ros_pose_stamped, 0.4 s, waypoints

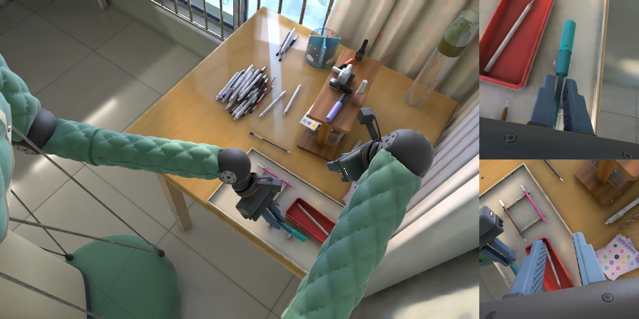R 754 -29 980, -12 46 -88, 97 26 0, 32. L 611 -70 798, 43 -55 -71, -79 -61 0, 11. Base. Camera 417 -333 1682, 15 46 -87, 96 -28 2
right_pose: {position: {x: 0.7535, y: -0.0291, z: 0.9799}, orientation: {x: -0.590, y: -0.769, z: -0.152, w: 0.196}}
right_gripper: {position: 0.0316}
left_pose: {position: {x: 0.6113, y: -0.0702, z: 0.7975}, orientation: {x: 0.831, y: -0.407, z: 0.341, w: 0.166}}
left_gripper: {position: 0.0107}
base: {forward: 0.0000, left: 0.0000, turn_left: 0.000}

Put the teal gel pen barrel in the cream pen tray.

right_pose: {position: {x: 0.7534, y: -0.0295, z: 0.9799}, orientation: {x: -0.590, y: -0.769, z: -0.152, w: 0.196}}
left_pose: {position: {x: 0.6108, y: -0.0715, z: 0.7809}, orientation: {x: 0.831, y: -0.407, z: 0.341, w: 0.166}}
left_gripper: {position: 0.0000}
base: {forward: -0.0001, left: 0.0002, turn_left: 0.000}
